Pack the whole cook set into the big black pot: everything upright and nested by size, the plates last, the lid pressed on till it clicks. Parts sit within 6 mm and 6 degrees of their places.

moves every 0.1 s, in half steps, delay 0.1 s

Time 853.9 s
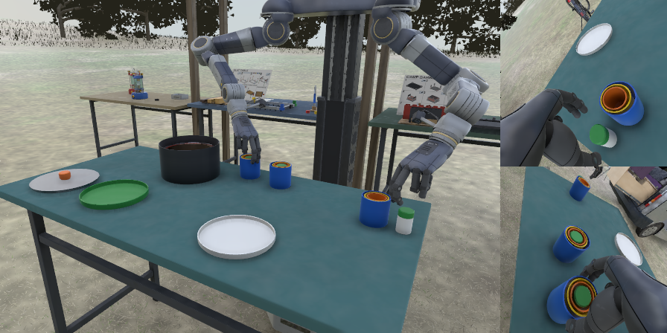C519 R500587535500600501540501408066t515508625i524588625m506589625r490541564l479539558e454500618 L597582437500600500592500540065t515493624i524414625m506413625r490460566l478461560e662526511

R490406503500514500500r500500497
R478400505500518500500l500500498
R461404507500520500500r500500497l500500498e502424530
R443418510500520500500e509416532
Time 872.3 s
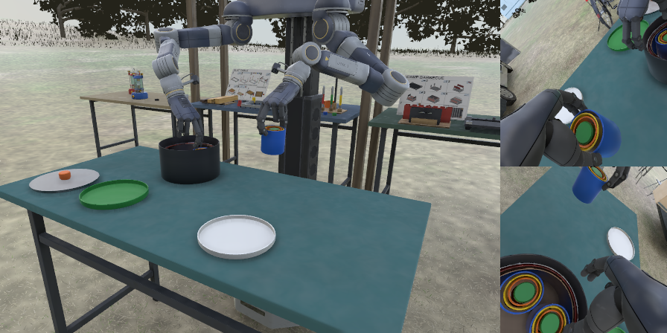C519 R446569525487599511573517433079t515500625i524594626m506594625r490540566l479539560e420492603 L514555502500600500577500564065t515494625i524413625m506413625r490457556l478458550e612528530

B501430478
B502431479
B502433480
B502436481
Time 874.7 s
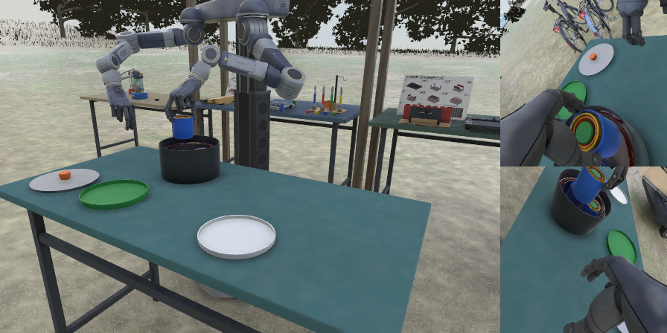C519 R375569586489599513561517423074t515502625i524591626m506591625r490540566l479539560e359492672 L441558552502600498586499551065t515494625i523413625m506413625r490457556l478458550e538528568

R501500503500498500500t500511500i500489500m500488500 L506582499
Rt499510500i500489500m500488500 L502592501e508526534
Rt499510500i500488500m500489500 L501588503e504520529
Rt500509500i500494500m500495500 L501568503
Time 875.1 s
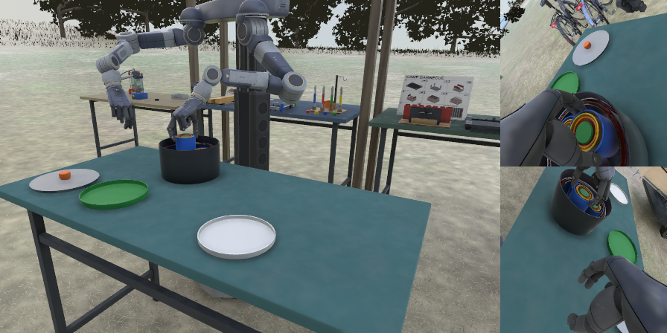C519 R375569586489599513562517423045t515516625i524576626m506575625r490540566l479539560e359492672 L442576551503600496586499551065t515494625i523413625m506413625r490457556l478458550e540533576

Rt500500499 L501544503
Rt500503499i500496499m500496499 L502520501
Rt500502500i500497500m500498500
Rt500504500i500497500m500498500 Lt499483499i500508500m500508498
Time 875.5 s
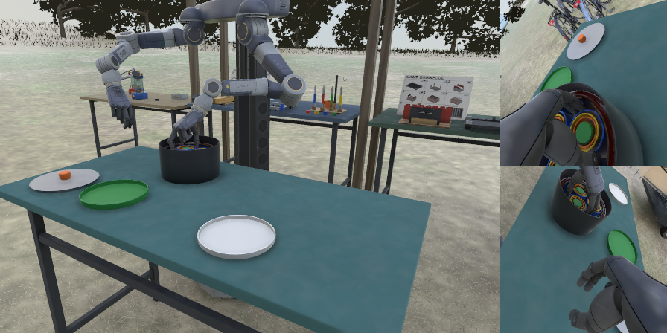C519 R375569586489599513561517423034t515521624i524570625m506570625r490540566l479539560e359492672 L442585551503600496586499551065t515494625i523413625m506413625r490457556l478458550e540535579

Rt501510499i499495499m500496499r500500498l500500498
Rt500501500i500499500m500499500r499500500l500499500 L501500503t500487499i500506500m500506499
R500508500t500500501i500502500m500501500r500500501l500500501 Lt501496500i500502500m500502500
R501518498500502500500t499497501r500500501l500500501 L502500501500502500500t501501500i499499500m500499501
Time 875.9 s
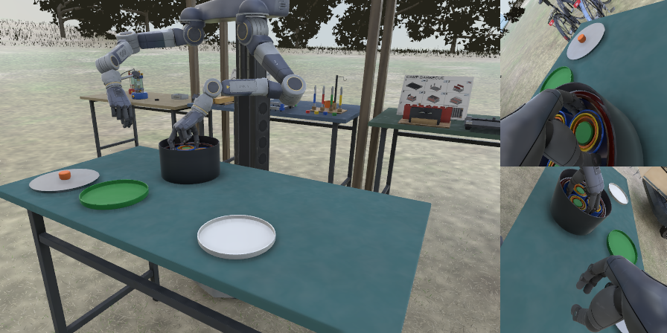C519 R375569586489599513561517423026t515526624i523567625m506567625r490540565l479539559e359492672 L442585552503600496586499551066t514494624i524413625m506413625r490457556l478458550e540536579

R503524499i500502500 Lt501502500i499498500m500498500
R502522501 L501500503500498500500t500503500i499497500m500497500
R499512502 Lt500504500i500496500m500496500
L501494503t500504500i501495500m500495500r500500503l500501503
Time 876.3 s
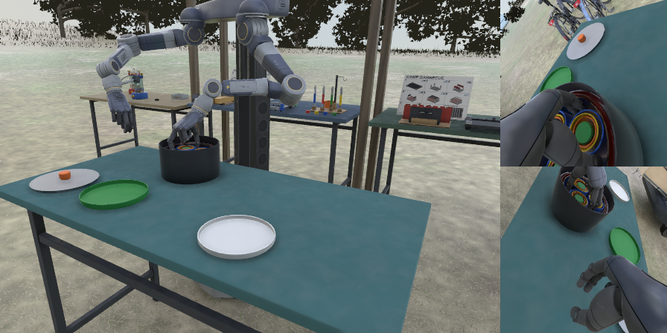C519 R375574586489598514561517422030t515524625i524569625m506569625r490540566l479539560e360495671 L442585552503600496586499551071t515497624i523411625m506410625r490457556l478458550e541536580

L502472501r500501504
L502450501t500501500r500502507l501502506
L499444502500506500500r500501504l500501503
L496448502499512497500r499499504
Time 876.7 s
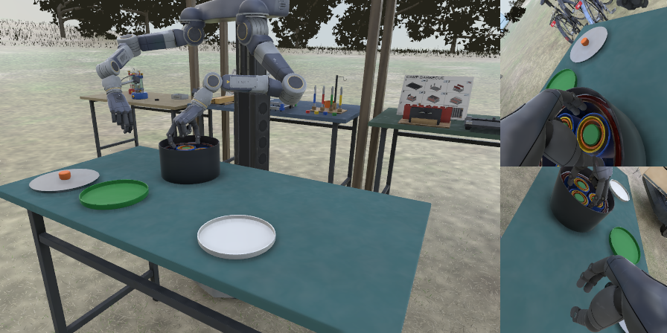C519 R375574586489598514561517423030t515524625i524569625m506569625r490540566l479539560e360495670 L442578551503600496586499551079t515500624i524406626m506406625r490459562l478460555e541535578

L488458499499522497500r500500502l500500502
L481466499501532496500r500500502
L475476498501536496500
L469484496501536496500r500501501l501500502
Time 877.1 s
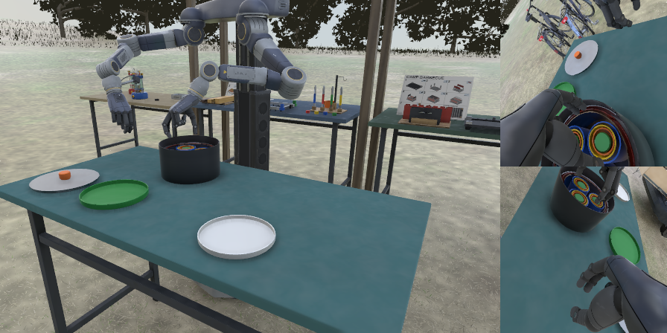C519 R375574586489598514561517423030t515524625i524569625m506569625r490540566l479539560e360495670 L439569551505600495594497533079t515500624i524406626m506406625r490459564l478460557e539528569

L467490495501536496500r500501501
L467494495501536496500r500501501
L466496496501536496500e460468459
L466498496501536496500e457472464
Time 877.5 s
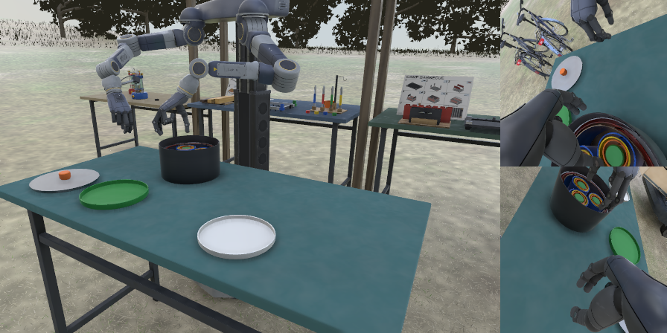C519 R375574586489598514561517423030t515524625i524569625m506569625r490540566l479539560e360495670 L431568549508600494600493506079t515500624i524406626m506406625r490460566l479460559e532521559

L466500496501536496500e453478470
L466500496501536496500e452482475
L467500495499536497500e448484477
L467500495499536497500
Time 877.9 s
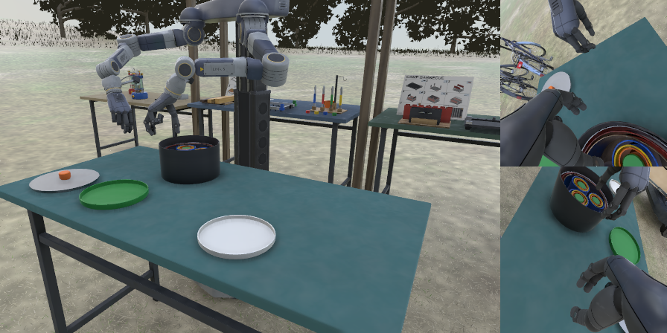C519 R375574586489598514561517423030t515524625i524569625m506569625r490540566l479539560e360495671 L424568548509599492597489479079t515500624i524406626m506406625r490460566l479460559e522515552

L466502496501536496500
L466504496501538496500
L466504496501538496500
L467504495501536496500
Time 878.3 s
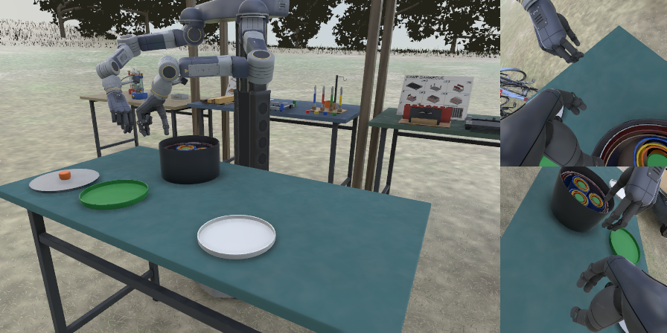C519 R375574586489598514561517423030t515524625i524569625m506569625r490540566l479539560e360495671 L416569547510599490587486452079t515500624i524406626m506406625r490460566l479460559e510513549

L469508496501536496500
L471512497501536496500
L477518499498536496500
L483522500498532496500e445492506
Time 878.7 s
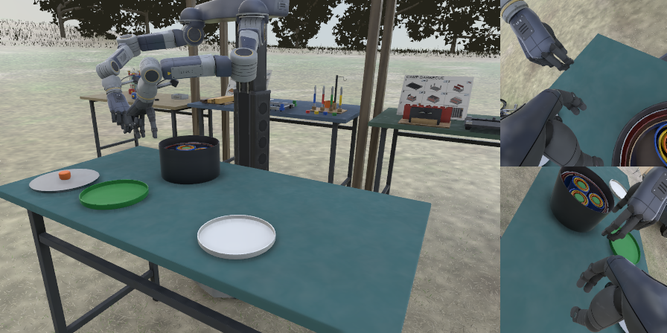C519 R375574586489598514561517423030t515524625i524569625m506569625r490540566l479539560e360495671 L409571545511599488570484430079t515500624i524406626m506406625r490460566l479460559e496511548

L493514500499520497500e466490504
R503500502 Le484496502
hold
hold
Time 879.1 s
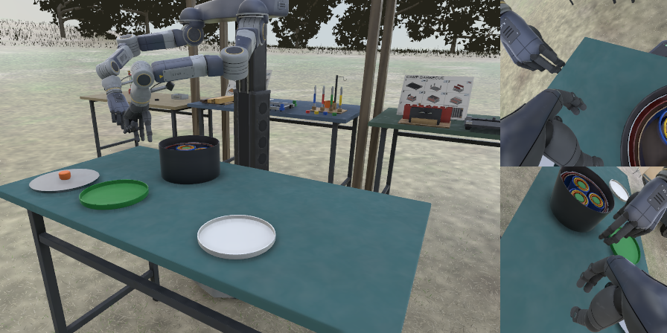C519 R375574586489599514561517423030t515524625i524569625m506569625r490540566l479539560e360495671 L407574545511598486561483422079t515500624i524406626m506406625r490460566l479460559e489510549

hold
B504505500
B510513500
B518522500
